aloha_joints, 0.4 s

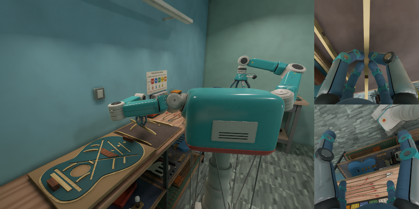R joints 104 64 -63 110 -61 103 164, 371 -195 346, 0 0 -100, 0 100 0, 126, tips 0 -73 123, 72 0 123, 0 72 123, -72 0 123. L joints -34 79 31 122 -97 92 18, 244 533 93, 1 -1 -100, 100 3 1, 13, tips 0 13 123, 13 0 124, 0 -14 123, -13 0 124. Torso joints 466. Base. Camera -768 257 556, 95 14 -28, 14 -99 -2
[-0.588, 1.371, 0.550, 2.134, -1.684, 1.598, 0.320, 0.10, 0.000, 0.013, 0.123, 0.013, 0.000, 0.124, 0.000, -0.014, 0.123, -0.013, 0.000, 0.124, 1.811, 1.114, -1.106, 1.917, -1.070, 1.801, 2.861, 1.00, 0.000, -0.073, 0.123, 0.072, 0.000, 0.123, 0.000, 0.072, 0.123, -0.072, 0.000, 0.123, 0.466, 0.000, 0.000, 0.000]

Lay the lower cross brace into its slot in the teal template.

[-0.880, 1.117, 0.865, 2.163, -1.733, 1.676, -0.073, 0.00, 0.000, 0.010, 0.122, 0.009, 0.000, 0.122, 0.000, -0.011, 0.122, -0.008, 0.000, 0.122, 1.810, 1.114, -1.106, 1.918, -1.072, 1.800, 2.861, 1.00, 0.000, -0.073, 0.123, 0.072, 0.000, 0.123, 0.000, 0.072, 0.123, -0.072, 0.000, 0.123, 0.467, 0.000, 0.000, 0.000]
